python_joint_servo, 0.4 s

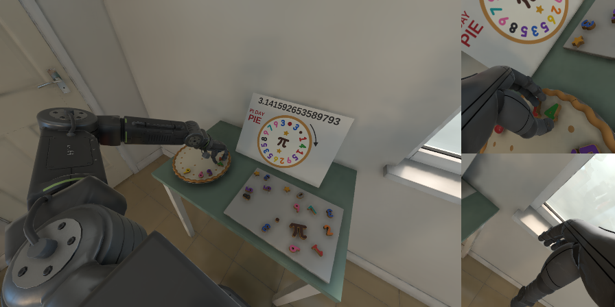R joints 140 67 -125 109 87 -66 41, 522 -318 328, 0 0 -100, 100 0 0, 81, tips 13 -10 103, 18 89 104, 3 90 105, -11 90 102, -24 88 86. L joints 100 78 -123 106 75 -31 15, 497 364 76, 0 1 -100, -94 33 0, 26, tips 13 -20 104, 20 -59 106, 5 -59 105, -8 -34 54, -18 -32 48. Torso joints 709. Base. Camera 121 47 584, 59 41 -69, 57 -82 0
right.servo_j([2.438, 1.165, -2.181, 1.896, 1.521, -1.159, 0.715])
right.gripper.move(0.081)
right.move_thumb(0.013, -0.010, 0.103)
right.move_index(0.018, 0.089, 0.104)
right.move_middle(0.003, 0.090, 0.105)
right.move_ring(-0.011, 0.090, 0.102)
right.move_little(-0.024, 0.088, 0.086)
left.servo_j([1.747, 1.365, -2.148, 1.844, 1.314, -0.542, 0.265])
left.gripper.move(0.026)
left.move_thumb(0.013, -0.020, 0.104)
left.move_index(0.020, -0.059, 0.106)
left.move_middle(0.005, -0.059, 0.105)
left.move_ring(-0.008, -0.034, 0.054)
left.move_little(-0.018, -0.032, 0.048)
torso.move(0.709)
base.move(0.000, 0.000, 0.000)

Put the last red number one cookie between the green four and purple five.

right.servo_j([2.437, 1.165, -2.181, 1.895, 1.522, -1.158, 0.714])
left.servo_j([1.729, 1.277, -2.103, 2.003, 1.316, -0.568, 0.195])
left.move_index(0.020, -0.058, 0.106)
left.move_ring(-0.008, -0.034, 0.055)
left.move_little(-0.018, -0.032, 0.049)
